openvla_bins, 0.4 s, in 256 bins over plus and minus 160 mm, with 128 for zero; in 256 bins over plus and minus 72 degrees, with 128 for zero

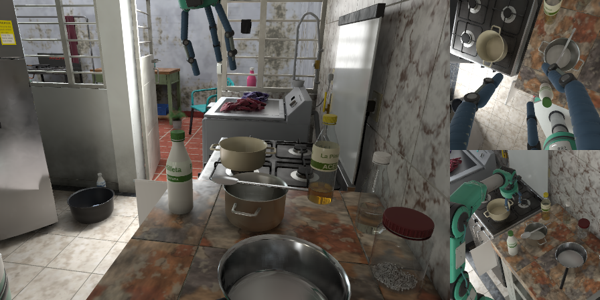R -22 -208 745, 20 81 54, 78 21 -59, 87. Camera 423, 1 -94 -34

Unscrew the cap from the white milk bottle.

91 167 114 116 118 119 144
